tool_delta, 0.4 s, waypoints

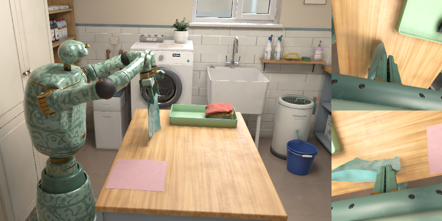R -64 529 1534, 21 98 -2, -7 0 -100, 1. L -47 549 1734, 21 98 -3, 97 -21 -8, 3. Base. Camera 778, 0 36 93, 100 -1 0

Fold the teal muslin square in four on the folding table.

R505502479500504500499 L498506480496500500497 B500500500
